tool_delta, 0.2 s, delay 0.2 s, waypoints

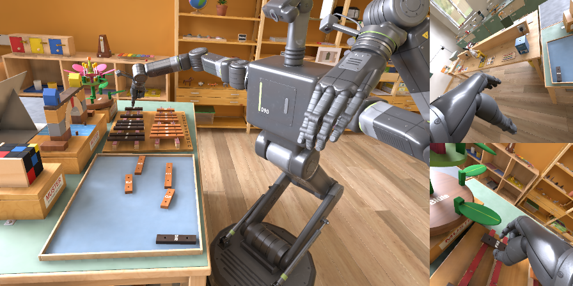R -418 503 1470, -17 98 -3, -20 -1 98, 16, tips 15 25 124, 15 69 126, 7 44 69, -10 41 63, -21 39 58. L 206 182 448, 0 100 0, 76 0 65, 96, tips 15 12 123, 21 -106 124, 4 -106 125, -13 -107 122, -28 -104 102. Base. Camera 586, 3 44 90, 100 -7 0

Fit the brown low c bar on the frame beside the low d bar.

R513459477503498489499t500499500i500500500m500500502r500500502l500500502 L499500500 B500500500
